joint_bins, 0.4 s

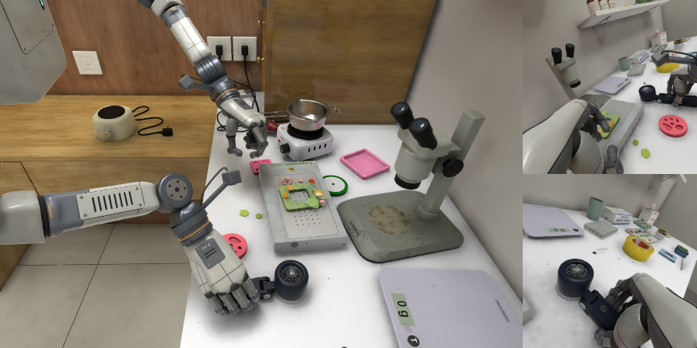R joints -6 18 -27 88 148 69 -66, 384 -242 768, 29 3 -96, 37 -92 8, 37, tips 15 19 124, 21 75 125, 4 67 125, -12 61 122, -28 66 109. L joints 55 42 -101 89 32 -1 51, 423 21 867, -1 -42 -91, -75 61 -27, 11, tips 18 -28 106, 18 -65 108, 6 -43 74, -10 -40 66, -21 -39 60. Torso joints 687. Camera 355 -574 1310, 13 76 -63, 99 -15 2

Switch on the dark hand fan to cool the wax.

128 128 128 128 128 128 128 44 130 148 123 127 116 125 128 119 125 128 128 128 128 126 128 128 128 128 128 128 128 128 32 128 128 128 128 128 128 128 128 128 128 128 128 128 128 128 128
